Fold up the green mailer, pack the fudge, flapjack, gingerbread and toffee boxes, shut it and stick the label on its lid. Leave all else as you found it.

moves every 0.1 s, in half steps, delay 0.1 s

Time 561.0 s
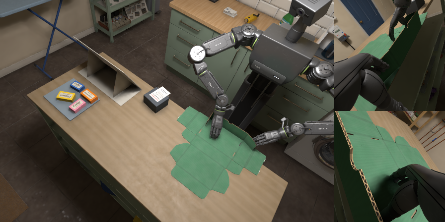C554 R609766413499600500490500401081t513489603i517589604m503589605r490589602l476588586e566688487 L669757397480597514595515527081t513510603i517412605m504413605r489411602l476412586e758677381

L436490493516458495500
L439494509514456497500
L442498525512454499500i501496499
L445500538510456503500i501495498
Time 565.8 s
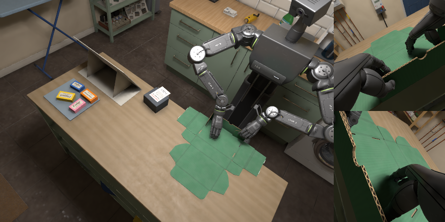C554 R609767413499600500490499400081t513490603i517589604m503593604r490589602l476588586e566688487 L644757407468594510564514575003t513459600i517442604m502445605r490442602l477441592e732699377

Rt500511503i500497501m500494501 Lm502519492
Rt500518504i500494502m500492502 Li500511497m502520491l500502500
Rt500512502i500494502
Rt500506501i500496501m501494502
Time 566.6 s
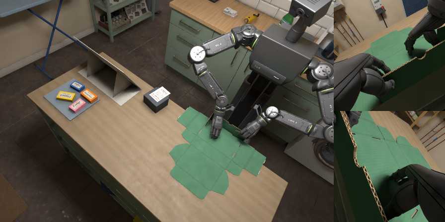C554 R609767413500600501490501400080t513496605i517586605m503591603r490589602l476588586e566688486 L644756407467594510564515575003t513459601i517442605m501445605r489445602l476443592e732699377

Rt500496499 L491502491t500501500i500499500m499500500l500499500
Ri500502499 L485500489t500501500i500499500m499499500r500499500l500498500
L483498487t500501500i500498500m499498500r500497500l500497500
L481496484t500501500i500497500m499497500r500497500l500497500
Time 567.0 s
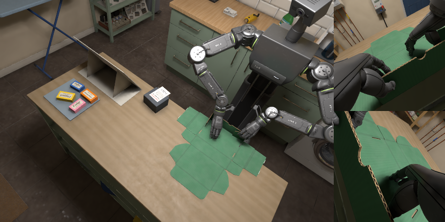C554 R609767413499600500490500400081t513493604i517586605m503592603r490589602l476588586e566688486 L642756406468594510564514575009t512463602i517440605m500444606r489444602l476442592e731698377

Rt500498499 L481496482t500506500i500494500m499495499r500494500l500494500
L481496482t501518501i500486501m500491500r500491500l500491500
L481494482t502520500i500485500m501493499r500494500l500493500
L485480487500504496500t502519500m501496500r500495500
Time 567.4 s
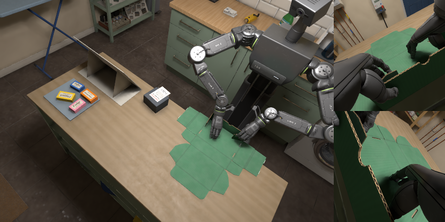C554 R608767413500600500490500400081t512492604i517586605m503592603r490589602l476588586e566688486 L640755403468594510564514575037t512481604i517427605m500436605r489436602l476433592e730698376

L489462491501510492500t501515499i500498500m501499500e490464481
L493442491499516488500t500504500i500504500m503500500e490448477
L495434490497520488500i500510500e496440476
L498438470493526493500t500493501i500503501m502502500r501501500l501501500
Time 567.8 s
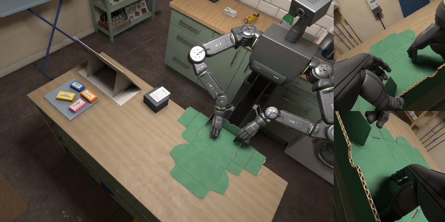C554 R608767413500600500490500400081t512491603i517585605m503592603r490589602l476588586e566688486 L638748402474596512570511571050t513493604i517427605m503435605r489434602l476432592e728691373

L502452450488530501500t501479498i500508500m500505499r501500500l501500500
L504464428483534507500t502466492i500515499m500508498
L505472416481536512500t499500500i500500499m500498500
L505474408479538514500i500499500
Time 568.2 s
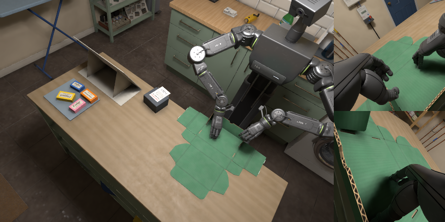C554 R608767413500600500490500400081t513491603i517586605m503592603r490589602l476588586e566688486 L638741392474596509581517556016t514468601i517439605m503441604r490434602l477432592e735682372

L506476406479540516500t499518504i500496500
L506476406479540516500
L505478408480538518500
L507486410480536520500
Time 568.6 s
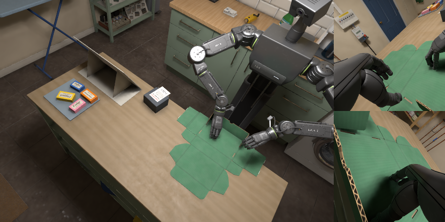C554 R608767413500600500490500400081t512491603i517586605m503592603r490589602l476588586e566688486 L639737377467594504589530534039t513486604i517435605m503435605r490434602l477432592e743676373

L505496416482536523500
L504516424486532529500
L503532434489530533500
L507546440491528535500
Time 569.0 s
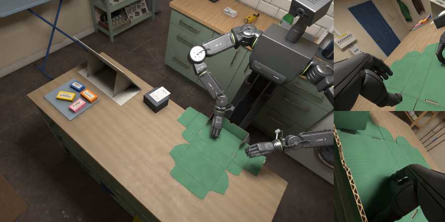C554 R608767413500600500490500400081t512491603i517586605m503592603r490589602l476588586e566688486 L639738365454589504588545514039t513487604i517435605m503435605r490434602l477432592e745677374

L509552443491528535500
L509556443491528537500
L507556442491528537500
L507556442493528538500
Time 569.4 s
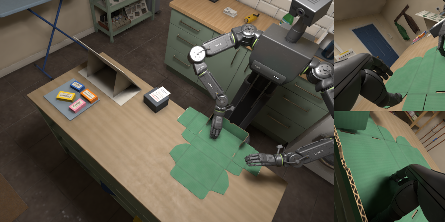C554 R608767413500600500490500400081t512491603i517586605m503592603r490589602l476588586e566688486 L639746355438578509578562498039t513487604i517435605m503435605r490434602l477432592e741690376

L507552444493526536500
L505538460496518526500
hold
hold
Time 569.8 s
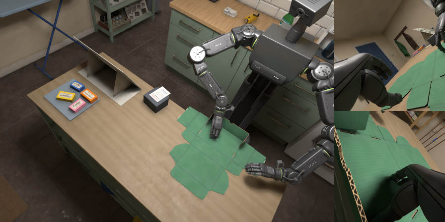C554 R608767413500600500490500400081t512491603i517586605m503591603r490589602l476588586e566688486 L640753348428567515566574488039t513487604i517435605m503435605r490434602l477432592e730699377

L500502498498500502500
hold
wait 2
R500518506502500498500 L492518499502502502500
R500518506494500500500 L484536497502504504500
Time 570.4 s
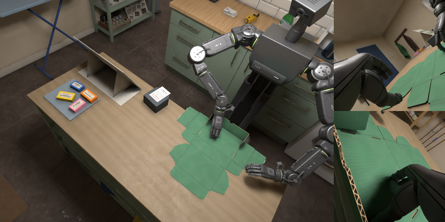C554 R608767413500600500490500400081t512491603i517586605m503592603r490589602l476588586e566688487 L640753348427567515566574487039t513487604i517435605m503435605r490434602l477432592e729700377

R499518508488500499500 L478550496502504504500
R499518510484500501500 L478550496500504504500
R499518512480500500500 L486536501
R501518512478500500500 L490518503500502502500
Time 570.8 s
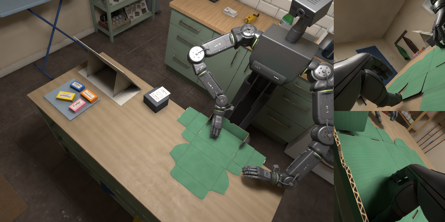C554 R609767413499600493490493401081t512489603i517586605m503590604r490589602l476588586e566691491 L637760347426565517563576486039t513487604i517435605m503435605r490434602l477432592e719706380

R499518512482500501500e504528526 L481506509
Re505520516 L467500513
L455500516
R498520504500500498500 L448496518
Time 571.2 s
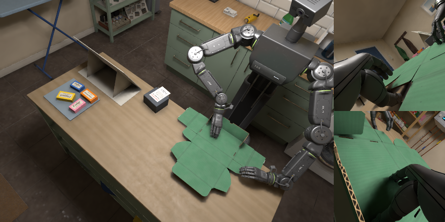C554 R609766413498599484490484402081t511491603i517586605m503592604r490589602l476588586e566693494 L634762349425564518562577486039t513487604i517435605m503435605r490434602l477432592e715707380

R498520502508500499500 L452484520498498494500
R498520502516500497500 L460466521497498488500
R498520500522500498500 L462454527495496484500
R498520500524500496500 L455448532496496480500
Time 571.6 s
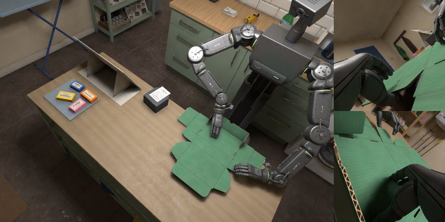C554 R609767413499599489490489401081t512491603i517587605m503592604r490589602l476588586e566691490 L627759352428567517565574485040t513487605i517435605m503435605r490434602l477432592e717704378

R498520500526498496500 L444456542496494478500
R498520502526498496500 L436468547496494474500
R498520504520500498500 L434488549494494471500t500497500
L434506547494494471500t501497500
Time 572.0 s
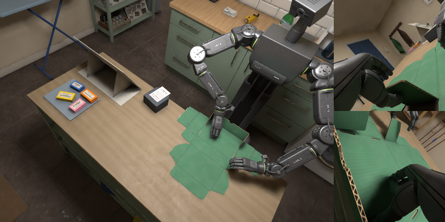C554 R609767413500600501491501400081t512490603i517587605m503592602r490589602l476588586e566687485 L618753358437576513575565486041t512488605i517435605m503435605r490434602l477432592e719697375

R498522504512500497500t500499500i500501499 L439524539494492473500
Rm500497503 L447534534496492474500
R500522506i500502499m500496504 L458540527498494478500
Ri500503499 L470542520497496482500
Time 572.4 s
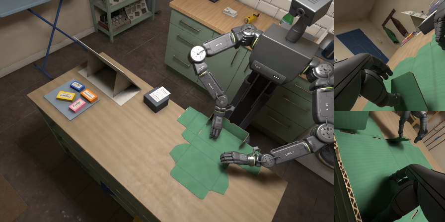C554 R608767413500600502491502400081t512490603i517586605m503591602r490589602l476588586e566687485 L609757364448585508584552487039t512486605i517435605m503435605r490434602l477432592e711695374

Ri501504499m501496505 L479542512497498486500
L485538511497500488500
Ri500503499 L490528505
Ri500501500m501495505 Lt502501500
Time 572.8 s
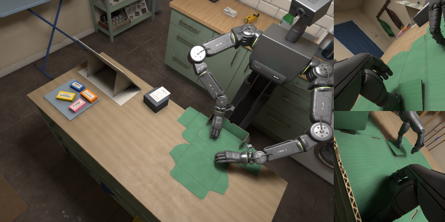C554 R608766413500600502491502400081t512489603i518590604m503591604r490589602l476588586e566687485 L607762366455589506588545488037t512484604i517435605m503435605r490434602l477432592e706694374

Ri500499500
Rm502493504 L492516501t503504501
L494506502502500500500t504505501
Rm502493503 L496496500t504506501
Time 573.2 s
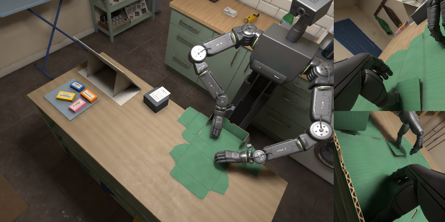C554 R609766413500600501490501400081t512489603i518589604m502591605r490589602l476588586e566687485 L607762367457590506589543487035t511483603i517435605m503435605r490434602l477432592e705694374

R498522504m502492503 L498478500t504506502
R500516504 L502458498t505506501
R500502506 L510434497500496496500t503504501
R502488506e497472484 L520418496499494490500
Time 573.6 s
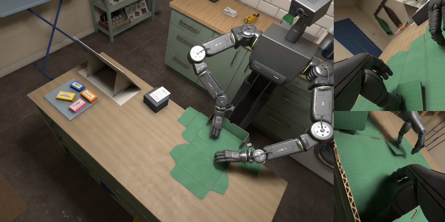C554 R608766412500600502490502400081t512489603i518589604m504590605r490589602l476588586e566686485 L606759366457590506589543487041t515489605i517435605m503435605r490434602l477432592e707689372

R502480504 L526408496499490486500t499500500
R502476504 L530408498499490484500t497497499
Rm500496500 L524430500499490486500
Rm499503498 L516458501
